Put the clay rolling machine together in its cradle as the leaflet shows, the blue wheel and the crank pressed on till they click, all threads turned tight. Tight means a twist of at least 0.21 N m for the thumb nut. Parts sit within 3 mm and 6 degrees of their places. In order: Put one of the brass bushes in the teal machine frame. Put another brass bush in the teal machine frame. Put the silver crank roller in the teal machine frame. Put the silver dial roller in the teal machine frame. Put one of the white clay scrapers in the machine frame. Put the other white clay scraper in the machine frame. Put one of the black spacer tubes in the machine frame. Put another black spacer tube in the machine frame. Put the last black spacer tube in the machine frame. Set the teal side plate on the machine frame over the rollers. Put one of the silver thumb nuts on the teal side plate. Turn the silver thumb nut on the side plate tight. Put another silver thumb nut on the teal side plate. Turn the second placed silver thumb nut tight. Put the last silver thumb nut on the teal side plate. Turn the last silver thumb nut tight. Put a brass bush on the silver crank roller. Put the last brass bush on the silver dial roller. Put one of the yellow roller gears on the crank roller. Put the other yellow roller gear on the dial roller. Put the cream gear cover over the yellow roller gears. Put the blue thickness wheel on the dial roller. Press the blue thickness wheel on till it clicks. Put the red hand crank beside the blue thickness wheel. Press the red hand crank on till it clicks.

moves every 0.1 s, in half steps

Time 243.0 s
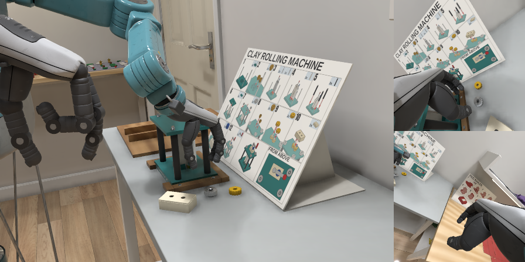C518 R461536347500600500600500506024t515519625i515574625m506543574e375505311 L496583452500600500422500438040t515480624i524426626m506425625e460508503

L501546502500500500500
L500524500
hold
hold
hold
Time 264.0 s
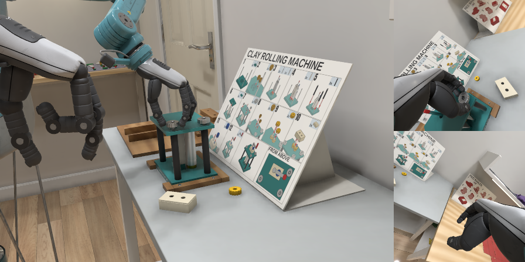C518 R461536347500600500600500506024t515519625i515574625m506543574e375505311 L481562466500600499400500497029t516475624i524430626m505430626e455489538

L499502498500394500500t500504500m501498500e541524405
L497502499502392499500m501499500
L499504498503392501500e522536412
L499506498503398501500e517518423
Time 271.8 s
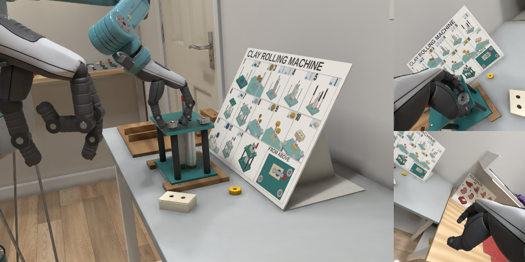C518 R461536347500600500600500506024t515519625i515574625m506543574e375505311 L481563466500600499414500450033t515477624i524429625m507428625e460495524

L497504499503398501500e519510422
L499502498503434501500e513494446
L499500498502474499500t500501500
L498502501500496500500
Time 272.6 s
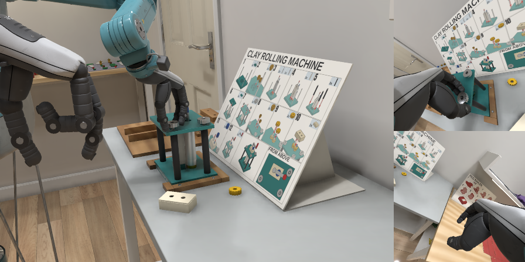C518 R461536347500600500600500506024t515519625i515574625m506543574e375505311 L481563466500600500448500414032t515477625i524431626m507429625e463496513

Lt500494500i500506500m500506500
L500500500500504500500t500494500i500501500m500506500
L500500500500512500500t500499500m500505500
L500500500500524500500t500497499i500504499m500502499
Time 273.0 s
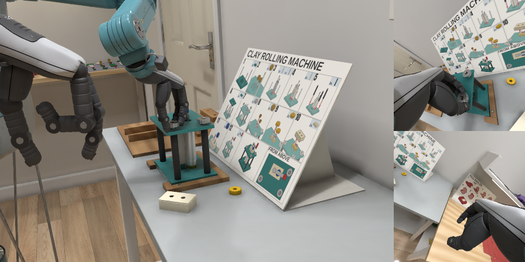C518 R461536347500600500600500506024t515519625i515574625m506543574e375505311 L481563466500600500446500416022t515472625i524434626m507435626e463495514

L500502500500552500500t501490497i499508498m500504498
L500502500498582501500t501485496i499509498m499506497e492468552
L501500502498598501500
L501500502500600500500t501485496e479460574
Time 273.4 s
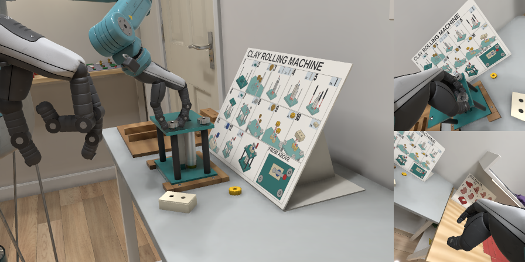C518 R461536347500600500600500506024t515519625i515574625m506543574e375505311 L481564466500600500409500458020t515471625i524437626m506436625e461490524

L501500502500600500500t501483495i498509498m500507498
L501500502500602500500t501481494i498510497m500507497
L501500502498602501500e460468573
L501500502498600501500e461472564
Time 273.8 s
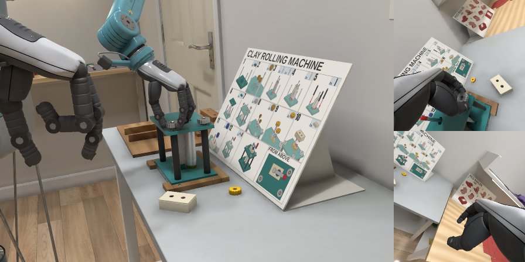C518 R461536347500600500600500506024t515519625i515574625m506543574e375504311 L481564466500600500405500532019t516471624i524436626m506437625e454483540

L499502503501600502500
L499502503501596502500
L503500501498562501500
L503498501498524501500t500484495m500509497
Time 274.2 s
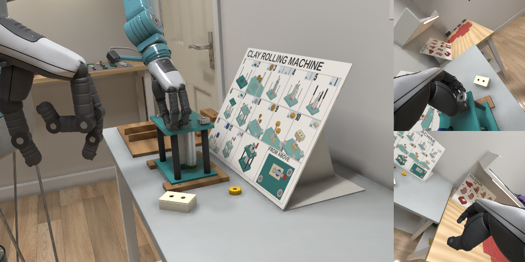C518 R461536347500600500600500506024t515519625i515574625m506543574e375505311 L481564466500600500443500582019t515470624i524436626m506436625e451475544

hold
hold
L500498500500498500500t500486496i498509497m500507497
L500496500500492500500t500495499i499503499m500502499
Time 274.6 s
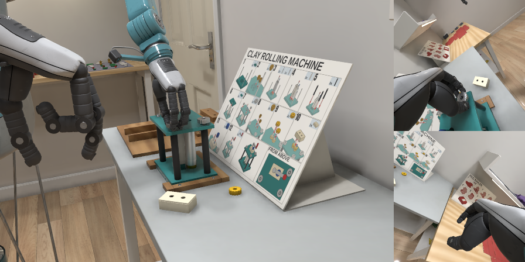C518 R461536347500600500600500506024t515519625i515574625m506543574e375505311 L481564466500600500445500583019t515470624i524436626m506436625e451474544

L498498501501458502500t500501500i500499500m500499500
L500498500500420500500i500499500m500499500
L501496502499398498500t501501500i500498500m500499500
L503498501499392498500t501502500i500498500m500499500
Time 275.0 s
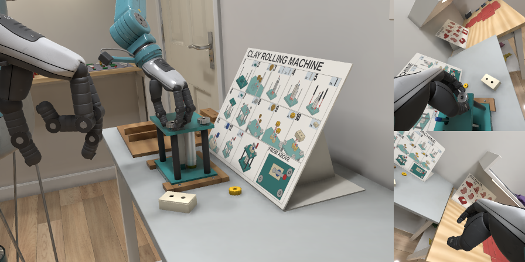C518 R461536347500600500600500506024t515519625i515574625m506543574e375505311 L481563467499600500411499546024t515472624i524433626m506434626e451485545

L501500497500392500500t501505500i500495500m500496500e540540431
L499500498502392499500t500506500i500495500m500495500
L499500498502392499500t500504500e541526405
L499502498502392499500t500501500
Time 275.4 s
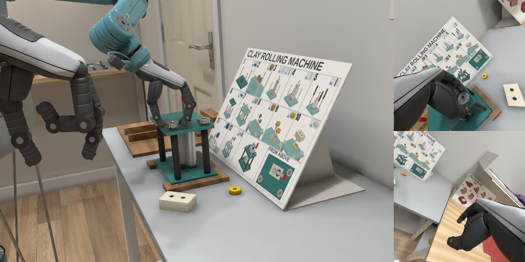C518 R461536347500600500600500506024t515519625i515574625m506543574e375504311 L481563466500600499405500468034t515478624i524428626m506429626e459492529

L501502497502394499500i500500499e523532414
L497506499501398502500e517518423
L497504499501434502500m501500500
L499500498502474499500
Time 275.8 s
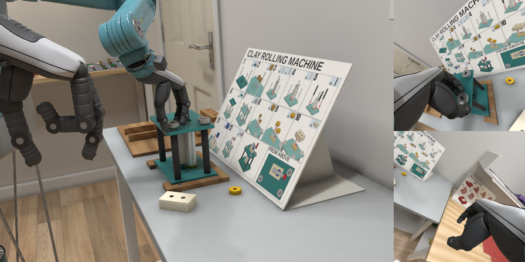C518 R461536347500600500600500506024t515519625i515574625m506543574e375505311 L481564466500600499446499416034t515478624i524428625m506429626e462497514

hold
hold
hold
hold
L500500500500502500500t500495500i500504501m500506500
